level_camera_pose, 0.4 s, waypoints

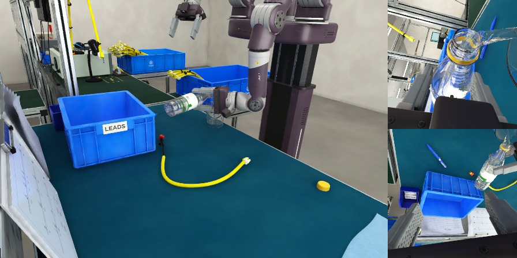R -46 75 1145, -26 86 -43, 86 1 -51, 94. L 18 295 956, -95 8 29, 9 99 4, 58. Camera 425, 1 40 92, 100 -3 0
R489519536474586457586501449094 L505574489405508529509599504058

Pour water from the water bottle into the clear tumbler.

L505574489405507529508600503045
